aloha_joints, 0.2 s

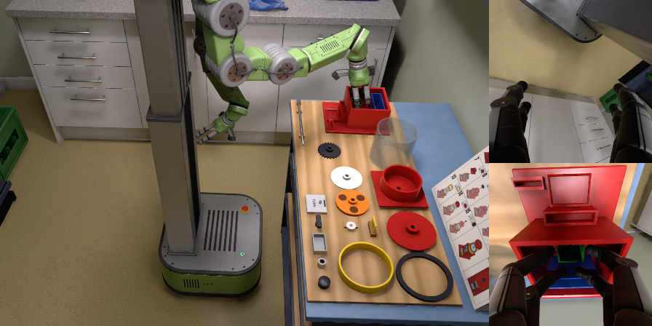R joints -33 7 53 37 24 -102 -25, 555 72 951, 25 0 -97, 1 100 0, 45, tips 18 -30 147, 18 31 147, -18 14 142, -18 -13 143. L joints -3 -28 13 42 147 66 -153, -3 257 591, -44 24 -87, -80 -55 25, 126, tips 18 74 147, 18 -74 147, -18 -74 147, -18 74 147. Torso joints 830. Base. Camera 182 -1282 1939, -2 71 -70, 100 4 1
[-0.044, -0.485, 0.235, 0.737, 2.559, 1.149, -2.662, 1.00, 0.018, 0.074, 0.147, 0.018, -0.074, 0.147, -0.018, -0.074, 0.147, -0.018, 0.074, 0.147, -0.579, 0.117, 0.929, 0.639, 0.413, -1.772, -0.433, 0.36, 0.018, -0.030, 0.147, 0.018, 0.031, 0.147, -0.018, 0.014, 0.142, -0.018, -0.013, 0.143, 0.830, 0.000, 0.000, 0.000]

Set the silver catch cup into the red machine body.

[-0.045, -0.485, 0.236, 0.737, 2.559, 1.149, -2.662, 1.00, 0.018, 0.074, 0.147, 0.018, -0.074, 0.147, -0.018, -0.074, 0.147, -0.018, 0.074, 0.147, -0.579, 0.117, 0.929, 0.639, 0.413, -1.772, -0.433, 0.43, 0.018, -0.034, 0.147, 0.018, 0.035, 0.147, -0.018, 0.032, 0.146, -0.018, -0.032, 0.146, 0.830, 0.000, 0.000, 0.000]
